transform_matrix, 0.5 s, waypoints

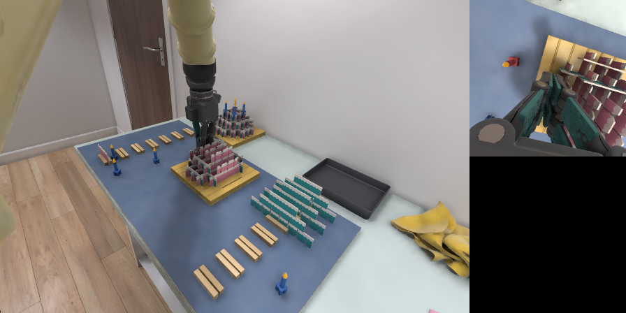R 822 -64 878, 5 -3 -100, -53 -85 0, 1. Camera 232 -288 1229, 83 18 -53, 25 -97 6
matrix: 0.846 -0.531 0.047 0.822 -0.530 -0.847 -0.033 -0.064 0.057 0.003 -0.998 0.878; gripper: 0.001

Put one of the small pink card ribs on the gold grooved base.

matrix: 0.847 -0.532 0.009 0.822 -0.532 -0.847 -0.012 -0.064 0.014 0.005 -1.000 0.868; gripper: 0.000
